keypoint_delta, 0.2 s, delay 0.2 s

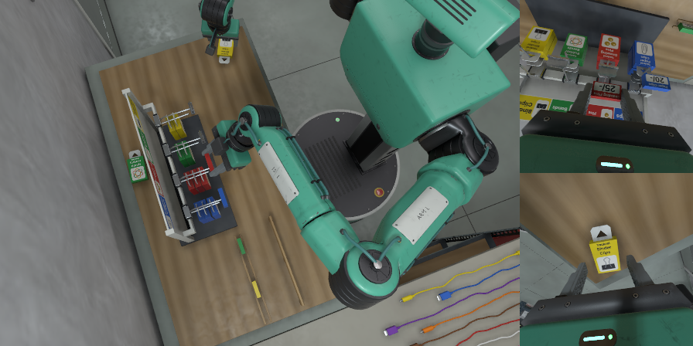R -109 1100 715, 1 99 17, -100 0 9, 68. L -115 914 250, -58 78 -22, 35 0 -94, 48. Base. Camera 2051, 1 97 24, 100 -1 0

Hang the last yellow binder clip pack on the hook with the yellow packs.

R501509502 L502508503498500504501500495 B500500500
